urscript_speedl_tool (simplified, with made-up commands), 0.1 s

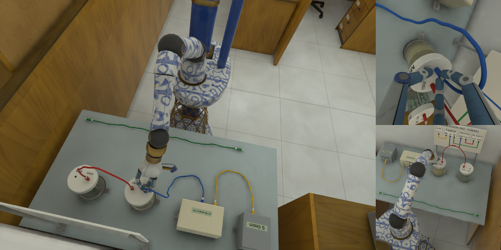R -109 921 255, -21 85 -48, -43 -52 -74, 14, tips 0 -21 146, 11 8 147, -8 8 147. Base. Camera 1102, 6 85 52, 100 -7 0

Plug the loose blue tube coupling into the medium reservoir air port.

speedl(in_tool([0.004, 0.023, -0.021, 0.00, 0.00, 0.00]), a=5)
rq_move(255)
set_thumb([0.000, 0.000, 0.000])
set_index([0.000, 0.000, 0.000])
set_middle([0.000, 0.000, 0.000])
set_base([0.000, 0.000, 0.00])
